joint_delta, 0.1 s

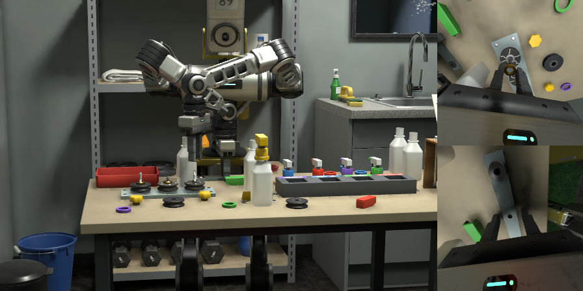R joints 111 2 -122 124 -88 53 18, 249 4 13, 0 0 -100, -99 -14 0, 46. L joints 112 -8 -118 67 -56 73 130, 457 -83 112, 0 0 -100, 91 -42 0, 25. Torso joints 343. Base. Camera 2453 14 464, -99 -1 -16, -1 100 0

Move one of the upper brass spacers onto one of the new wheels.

L531505523488518540490476 B500500500
